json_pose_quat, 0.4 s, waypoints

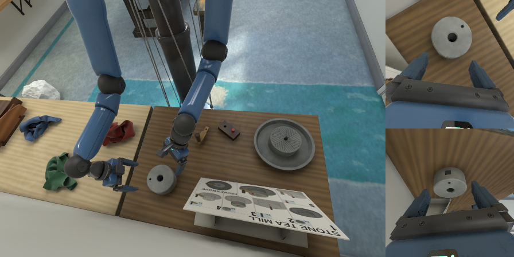R 524 -313 119, 5 45 -89, -100 7 -2, 94. L 506 -149 117, 21 -47 -86, -91 -42 0, 94. Base. Camera 775 -1 830, -49 -3 -87, 21 96 -16
{"right": {"position": [0.524, -0.313, 0.119], "rotation": [0.178, -0.665, 0.709, 0.151], "gripper": 0.094}, "left": {"position": [0.506, -0.149, 0.117], "rotation": [0.145, 0.811, -0.520, 0.224], "gripper": 0.094}, "base": [0.000, 0.000, 0.000]}

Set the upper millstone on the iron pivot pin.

{"right": {"position": [0.531, -0.298, 0.107], "rotation": [0.198, -0.643, 0.718, 0.179]}, "left": {"position": [0.510, -0.157, 0.106], "rotation": [0.147, 0.807, -0.526, 0.224]}}
